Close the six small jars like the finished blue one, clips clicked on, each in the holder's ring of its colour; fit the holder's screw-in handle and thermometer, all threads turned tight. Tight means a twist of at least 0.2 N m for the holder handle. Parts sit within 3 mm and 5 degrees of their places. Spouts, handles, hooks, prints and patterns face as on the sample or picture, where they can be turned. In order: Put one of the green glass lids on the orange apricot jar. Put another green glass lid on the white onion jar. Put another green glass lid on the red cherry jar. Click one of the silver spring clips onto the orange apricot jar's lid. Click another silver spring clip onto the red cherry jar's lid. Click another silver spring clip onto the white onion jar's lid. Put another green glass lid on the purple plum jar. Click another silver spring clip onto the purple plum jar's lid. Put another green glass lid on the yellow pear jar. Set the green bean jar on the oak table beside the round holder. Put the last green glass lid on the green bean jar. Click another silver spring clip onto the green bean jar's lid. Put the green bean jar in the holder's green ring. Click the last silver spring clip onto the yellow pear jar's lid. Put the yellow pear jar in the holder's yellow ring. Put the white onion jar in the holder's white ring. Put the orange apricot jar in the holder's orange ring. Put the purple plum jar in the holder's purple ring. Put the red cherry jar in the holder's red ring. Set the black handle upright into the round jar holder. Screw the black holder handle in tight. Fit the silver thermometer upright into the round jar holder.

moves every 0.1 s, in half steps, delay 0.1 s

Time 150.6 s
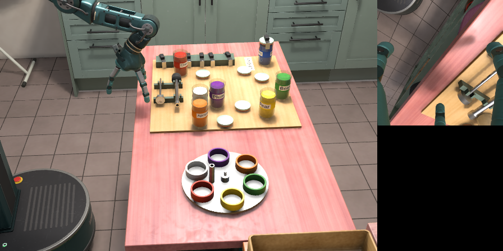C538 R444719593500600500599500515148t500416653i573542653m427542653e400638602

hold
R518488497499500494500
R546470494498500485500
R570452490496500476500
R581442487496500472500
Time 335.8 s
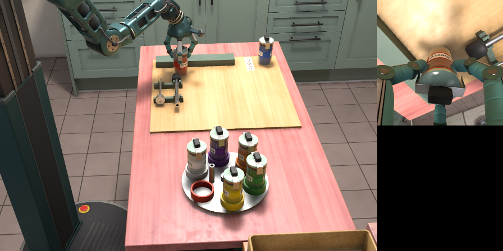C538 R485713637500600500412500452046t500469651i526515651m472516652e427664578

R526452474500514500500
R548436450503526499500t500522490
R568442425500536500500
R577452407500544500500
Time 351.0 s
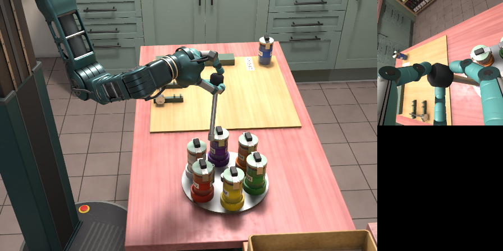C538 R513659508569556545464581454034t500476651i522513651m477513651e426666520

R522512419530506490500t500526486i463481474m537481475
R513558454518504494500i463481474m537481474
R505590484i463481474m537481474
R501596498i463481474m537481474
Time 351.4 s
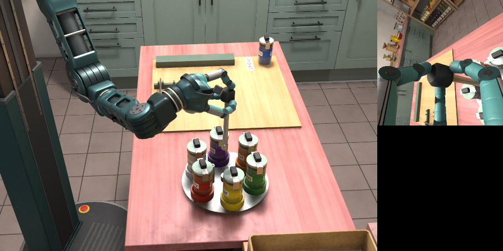C538 R518661490575539553469592476034t500476651i522513651m477513651e430659508

R501574503i463482474m537481475
R499546502i463482474m537481475
R499522502i463482474m537481474
Ri463482474m537481474
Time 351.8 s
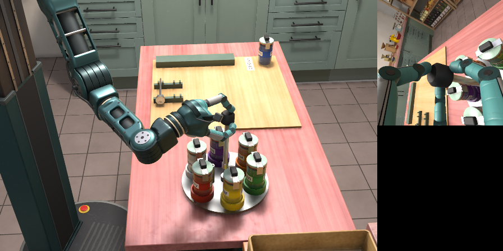C538 R518677490575539553469592476034t500476651i522513651m477513651e431658507

Ri463482474m537481474
Ri463482474m537481474
R500500500i463482474m537481474
R502502501i463482474m537481474
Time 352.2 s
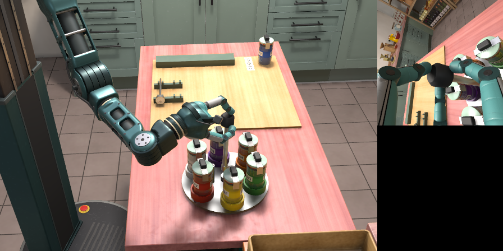C538 R518678490575539553469592476034t500476651i522513651m477513651e431658507

R502504504i463482474m537481474
R502508504i463482474m537481474
R501512503i463482474m537481474
R502514501i463482474m537481474
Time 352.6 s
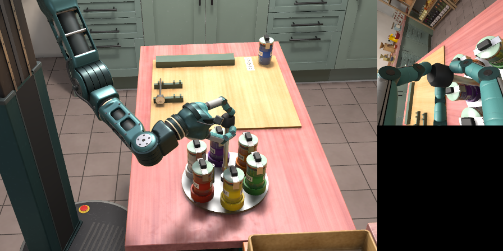C538 R519679491575539553469592476034t500476651i522513651m477513651e431658507

R500514500i463482474m537481474
R498512499503504499500i463482474m537482474
R495510497503510499500i463482474m537482474
R494510499501510498500i463482474m537482474
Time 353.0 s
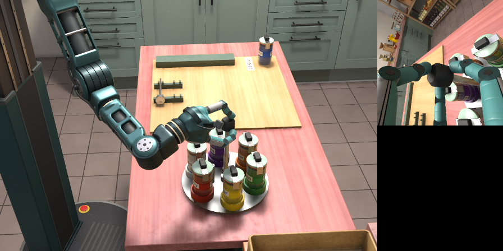C538 R519682491576539553469592477034t500476651i522513651m477513651e431657507

R496506500501508498500i462483474m537482474
Ri462482474m537482475
Ri462483474m537482475
R499502502500500500500i462483474m537482475
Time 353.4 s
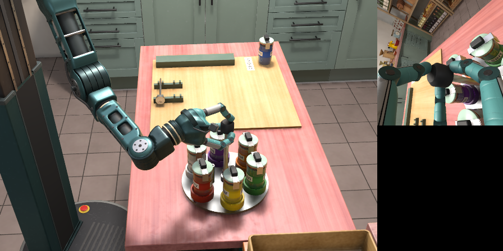C538 R518683490579537548469593479034t500476651i522513651m477513651e429660510

Ri462483474m537482475
Ri462483474m537482475
R499502502500504500500i462483474m537482475
R499504502500520500500i462483474m537482475
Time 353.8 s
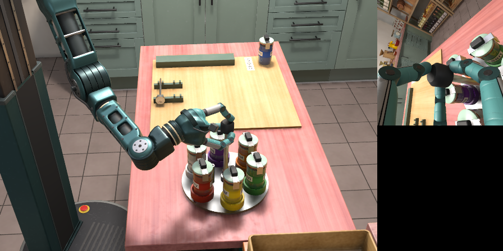C538 R518683490579537548469593479034t500476651i522513651m477513651e429660510

R499504506499540502500i462483473m537482474
R497504508501552503500i462483474m538482474
R499502509502556501500i462483474m538482475
R499502509500556500500i462483473m538482474
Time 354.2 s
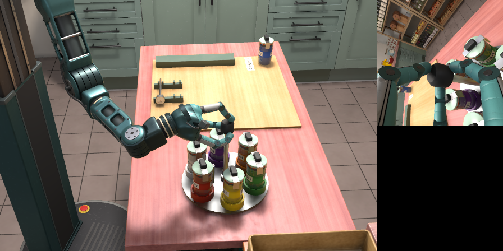C538 R518683490589538527465593488034t500476651i522513651m477513651e420668523

R499502506500552500500i462483473m538482474
R500502504500532500500i462483473m538482474
Rt500526487i462483474m538482474
R499502502i462483474m538482474
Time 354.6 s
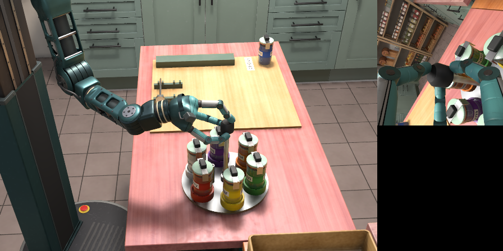C538 R518683490593537496463593500034t500476651i522513651m477513651e411673538

Ri462483474m538482474
R499504502t500520491i470486482m530486483
Rt500507498i489495496m511495496
Rt500500499i500500501m500500501
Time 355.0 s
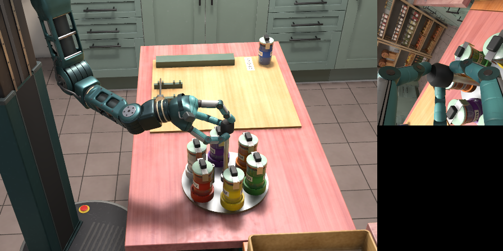C538 R518683490593537495463593500034t500476651i522513651m477513651e410673539

Rt500499499i501500500m499501500
Rt500499499i501500499
R502500501t500499500i501501499m498501499
Rt500496500i505503500m495503500
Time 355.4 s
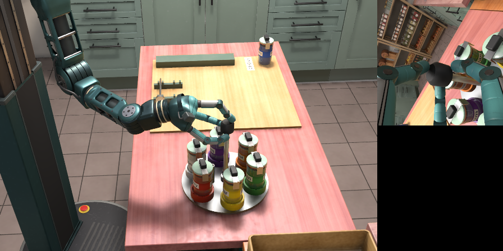C538 R518683490593537495463593500039t500472651i524514652m476514652e410673539

R500496500t500493501i506504501m494503501
R500496500499500502500t500493501
R502496501490498508500t500496501
R502498501478494517500t500499500i501500500
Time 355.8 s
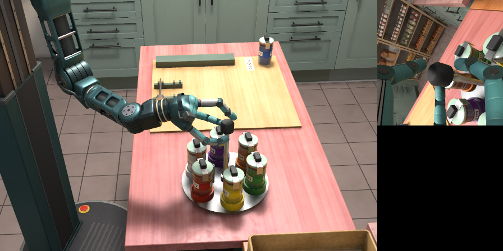C538 R518683491592538495462593500052t500466652i530517652m471517652e410673539

R502496501468490525500
R502496501462486531500
R503496502459482536500
R503496499456478541500
